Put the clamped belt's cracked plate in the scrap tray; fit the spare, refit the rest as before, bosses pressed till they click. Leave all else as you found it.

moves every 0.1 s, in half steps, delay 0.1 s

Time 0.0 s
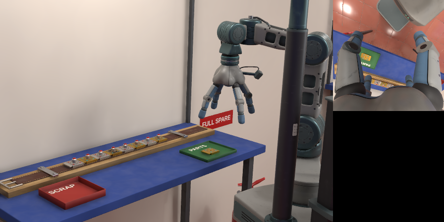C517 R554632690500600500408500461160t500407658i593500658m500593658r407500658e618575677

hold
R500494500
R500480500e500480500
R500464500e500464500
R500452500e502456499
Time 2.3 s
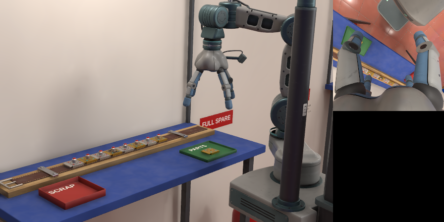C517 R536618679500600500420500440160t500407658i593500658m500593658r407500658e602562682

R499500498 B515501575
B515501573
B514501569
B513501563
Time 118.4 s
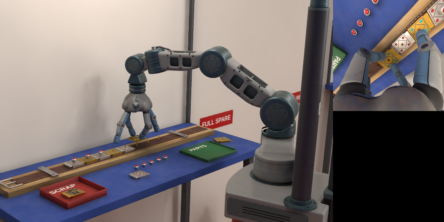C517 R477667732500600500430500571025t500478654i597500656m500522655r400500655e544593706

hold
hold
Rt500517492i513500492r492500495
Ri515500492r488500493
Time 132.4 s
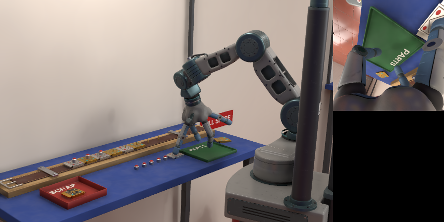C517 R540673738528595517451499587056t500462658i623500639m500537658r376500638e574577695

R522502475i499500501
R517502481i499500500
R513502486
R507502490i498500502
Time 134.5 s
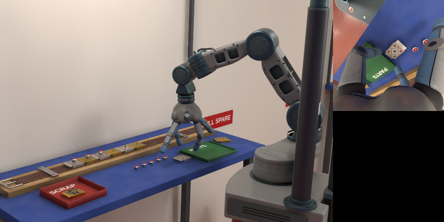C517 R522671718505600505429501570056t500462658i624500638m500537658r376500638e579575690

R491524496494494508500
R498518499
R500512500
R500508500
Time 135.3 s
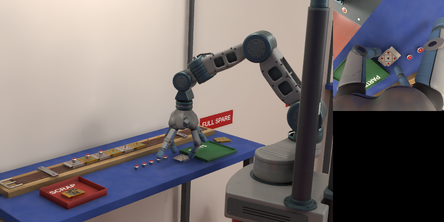C517 R519677717500600500425500566056t500462658i624500638m500537658r376500638e578577692

R500510500t500506500m500494500
R502518499499500498500
R502520499t500506500
R500514500t500506500m500494500
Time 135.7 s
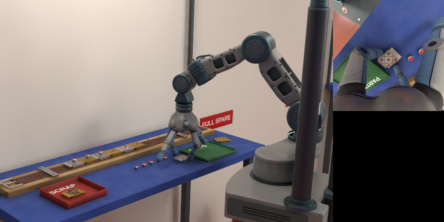C517 R519679717500600500425501566046t500467658i624500638m500532658r376500638e577578692

R500508500t500506500m500494500
Rt500506500
Rt500506497i499500501m500492497r501500501
Rt500515492i495500504m500477489r503500503
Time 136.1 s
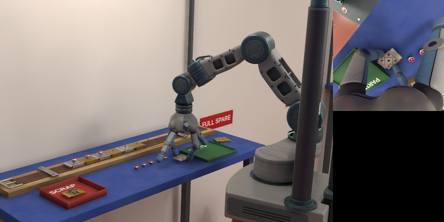C517 R519680717500600500425500566040t500471659i624500638m500530658r376500638e576578692

Rt500523488i493500506m500465480r506500505
Rt500524488i493500506m500464479r507500506
Rt500517492i493500505m500470484r507500505
R502508499i493500505m500477487r507500505
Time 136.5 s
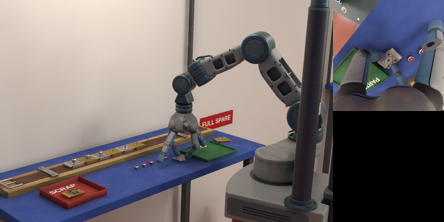C517 R519680717500600500425500566025t500478654i618500644m500522655r382500643e576578692

R502496499t500514493i493500505m500476487r507500505
R502480499500500500500t500515493i493500505m500475486r507500505
R497462503t500516492i493500505m500474485r507500504
R490452509500502500500i493500504m500473484r507500504
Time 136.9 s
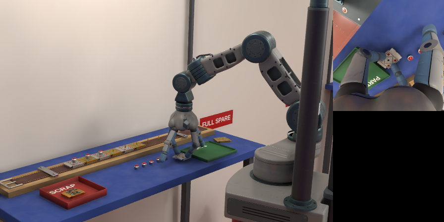C517 R519677717500600500425500566025t500478655i609500650m500522655r390500649e577577692

R468448526500504500500t500518491i495500503m500472483r507500504
R445448542500504500500
R426464556500504500500t500519490i496500502m500471482r505500503e444526538
R418482564500504500500r505500503e428540547
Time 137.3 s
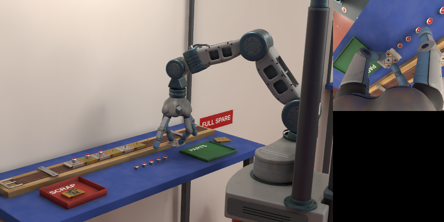C517 R511666723500600500427500568025t500478655i603500653m500522655r397500653e575577695

R417494567500504500500e422544549
R418500564502504499500i496500502e421544545
R432502552502504501500
R448506537
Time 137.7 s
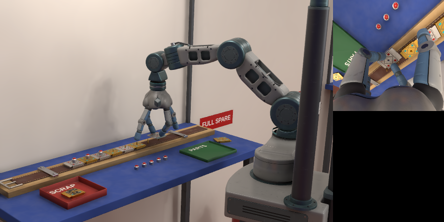C517 R494665737501600500429501570025t500478655i599500655m500522655r402500655e559585705

R468508526501502502500
R482510516
R491510507
R496510501
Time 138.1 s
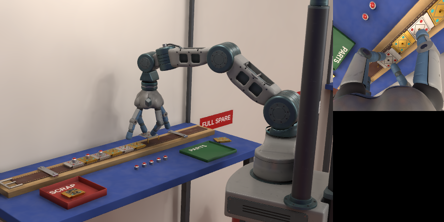C517 R488667742500600499429500571025t500478655i598500656m500522655r402500656e551590709

hold
R500502500
hold
hold
Rt500517492i511500493r488500493
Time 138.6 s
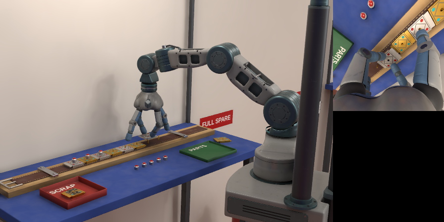C517 R487668742500600500429500571025t500478655i598500656m500522655r402500656e551590710

Ri515500491r485500491
Ri514500491r486500491
Rt500518491i514500490r486500490
Ri513500490r487500490
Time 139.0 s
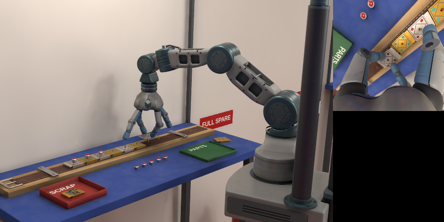C517 R487668742500600500429500571025t500477655i612500647m500521654r388500647e551590710

Ri513500490r488500490
hold
hold
hold
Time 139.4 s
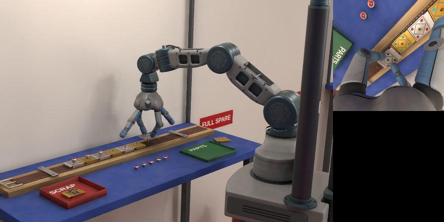C517 R487668742500600500429500571025t500477655i626500636m500521654r375500636e551590710

R498504501
R498508501
R498510501
R500510500
R500512500
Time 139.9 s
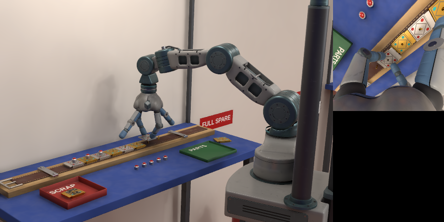C517 R487669742500600500429500571025t500477655i626500636m500521654r374500636e550591710

R500514500
R500516500
R500514500
R500510500
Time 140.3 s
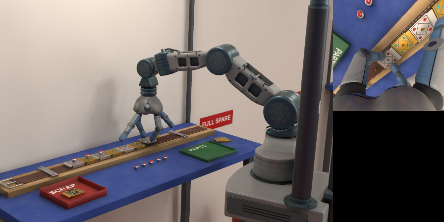C517 R487672742500600500429500571025t500477655i626500636m500521654r374500636e550592710

R500506500
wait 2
R500502500t500514493i502500498m500478487
Rt500505498i501500499m500492496
Rt500499500i500500501m500501500
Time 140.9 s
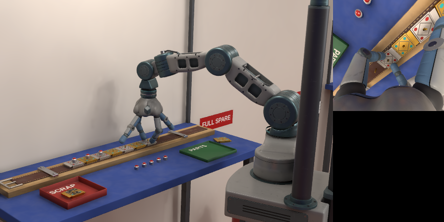C517 R487674742500600500429500571025t500477655i627500636m500521654r374500636e550592710

R500500500t500496500m500503500
R500488500t500494500m500506500
R504472501t500486502i499500501m500512502r501500501
R519470507500504500500t500489502i498500502m500512503
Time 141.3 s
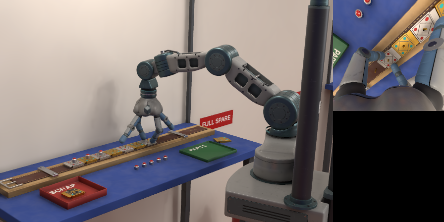C517 R487673742500600500429500571031t500474655i626500636m500524654r374500636e550592710

R540478516500508500500m500509502r501500502
R568488527500510500500m500506501
R589494535500514500500e567484502
R601498540500516500500e573488502
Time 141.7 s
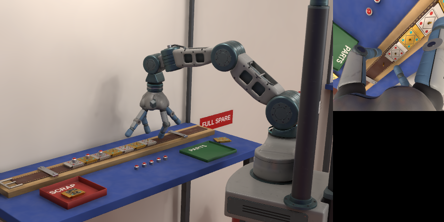C517 R495668745500600500433500574053t500463657i625500637m500535657r375500637e557588710

R605500541499518498500
R605500541499518498500
R605500541500518500500
R605500541500516500500
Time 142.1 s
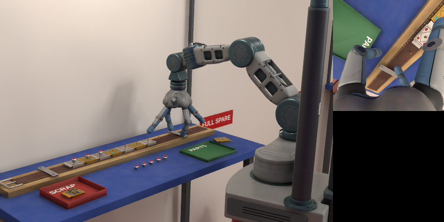C517 R517668754500600500443500582055t500463657i625500638m500537657r375500638e572585710

R607500541500516500500
R605500541499518498500
R605502541499518498500
R598508539500516500500e553506504
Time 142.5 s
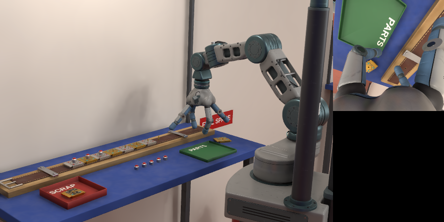C517 R540668763500600500453500588055t500463657i625500638m500537657r375500638e585581711

R591518535500516500500e547512505
R567526525500512500500e531510508
R540530516500508500500
R517528508499506498500
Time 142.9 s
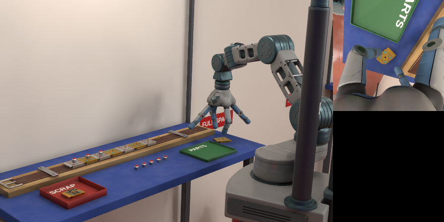C517 R558671770499600500464500593055t500463657i625500638m500537657r375500638e595583712

R507522504
R501516502
R500510500
hold
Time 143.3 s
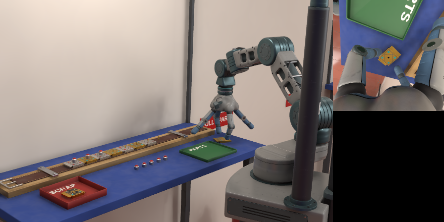C517 R561676771500600499466501594055t500463657i625500638m500537657r375500638e595584714

hold
hold
R500510500t500504500m500496500
R499520498
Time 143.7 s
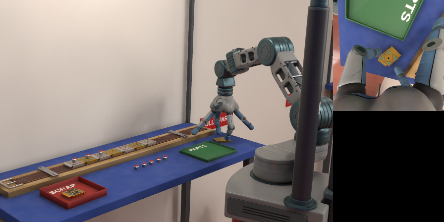C517 R561677771500600500466500594055t500463657i625500638m500537657r375500638e595584714

R499522498t500504500m500496500
R500516500t500504500m500496500
Rt500504500m500496500
Rt500504500
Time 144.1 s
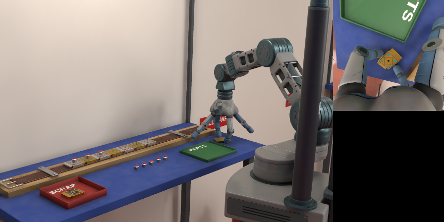C517 R561680771500600500466500594045t500468657i625500638m500532657r375500638e594585714

Rt500505500m500496500
Rm500496500
Rt500501500m500499500
Rt500509496i498500502m500486494r502500502
Rt500518491i495500505m500472486r505500505
R502504499t500525487i493500506m500463479r507500506
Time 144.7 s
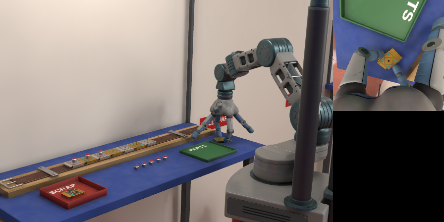C517 R561680771500600500466500594038t500472657i624500638m500529657r376500639e594585715

R502490499t500523488i493500506m500465480r507500506
R499480498t500515493i493500505m500475486r507500505
R493462498500496500500t500516492i493500505m500474485r507500505
R484450494502492499500t500517491i493500505m500473484r507500505
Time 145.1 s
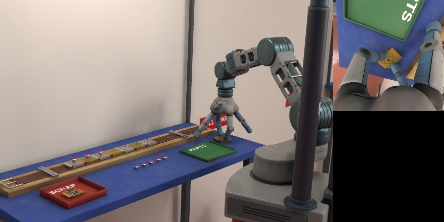C517 R561677771500600500466500594025t500478654i615500646m500522654r385500646e595585714

R457446487500486500500i493500505m500472483r507500505
R428450479500484500500i493500505r507500505
R408464474500482500500i494500504r506500504
R398480468500480500500e446510501
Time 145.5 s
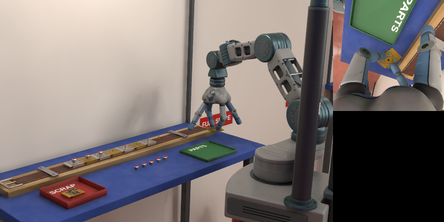C517 R550667767500600500456500590025t500478654i607500651m500522654r393500651e592581711

R393492468500480500500i499500500r501500500
R393498468500482500500
R393500468500482500500i499500500r501500500
R394502469500480500500i496500502r504500502
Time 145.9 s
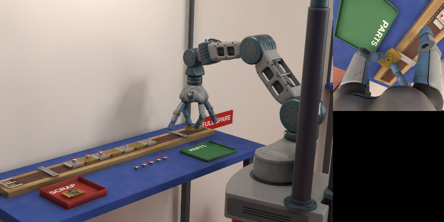C517 R527665761500600500444500583025t500478654i605500652m500522654r395500652e580583712

R396500469500480500500i495500503r505500502
R398500470501482502500
R416502474501486502500i497500501r504500502
R438504480500488500500e458522499
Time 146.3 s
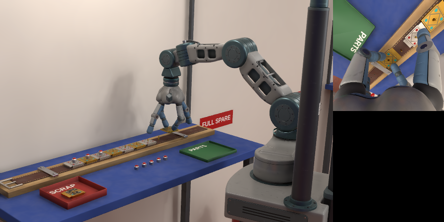C517 R505665754500600500433500574025t500478654i600500655m500522654r400500655e565586713

R459506488500492500500
R475510492i498500501
R487510497501498502500
R496510499
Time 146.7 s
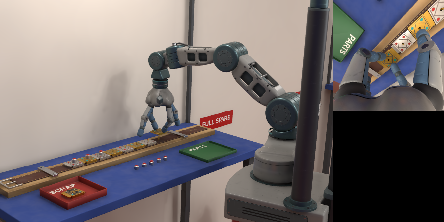C517 R498667752501600500430500571025t500478654i598500656m500522654r402500656e557590713

hold
hold
hold
Rt500516493i512500493r488500493
Ri515500492r485500492
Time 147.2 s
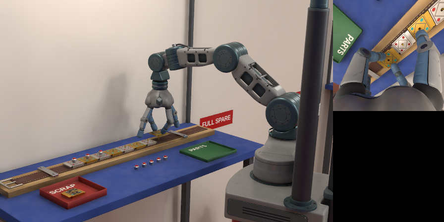C517 R497668752500600500429500571025t500478654i597500656m500522654r402500656e557590713

Rt500517492i514500491r486500491
Ri513500491r488500492
Ri510500492m500474484r494500495
Ri511500491r495500496
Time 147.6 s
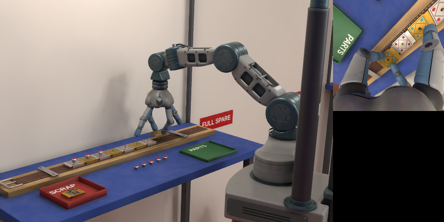C517 R497668752500600500429500571025t500477655i613500647m500521654r386500647e557590713

Ri510500491r495500496
Rr494500495
hold
hold
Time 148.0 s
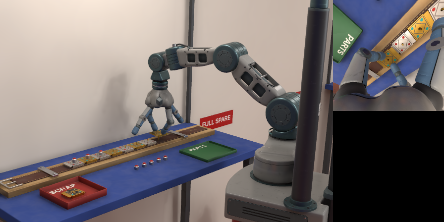C517 R497668752500600500429500571025t500477655i625500637m500521654r379500641e557590713

R498504501
R498506501
R498506501
hold
